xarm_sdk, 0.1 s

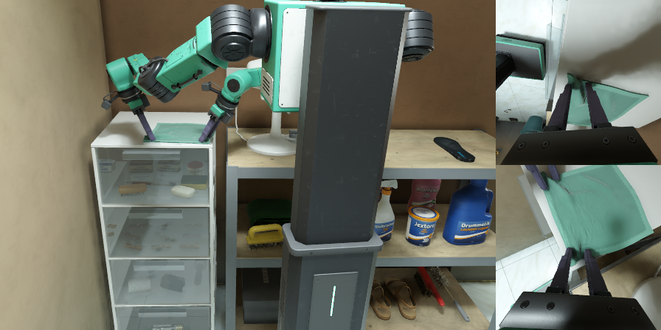R 472 245 897, 31 43 -85, 81 -59 0, 24. L 503 423 897, 10 -34 -93, 96 28 0, 27. Camera -829 289 1350, 91 -13 -39, -13 -99 3
right.set_servo_cartesian([472.0, 244.9, 897.4, 179.9, -31.9, 54.0])
right.set_gripper_position(256)
left.set_servo_cartesian([503.0, 423.1, 896.9, 180.0, 20.8, 106.0])
left.set_gripper_position(286)

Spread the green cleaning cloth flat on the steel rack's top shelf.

right.set_servo_cartesian([472.7, 246.5, 895.5, 180.0, -32.0, 53.9])
right.set_gripper_position(195)
left.set_servo_cartesian([502.4, 420.8, 893.8, 180.2, 20.9, 106.1])
left.set_gripper_position(189)
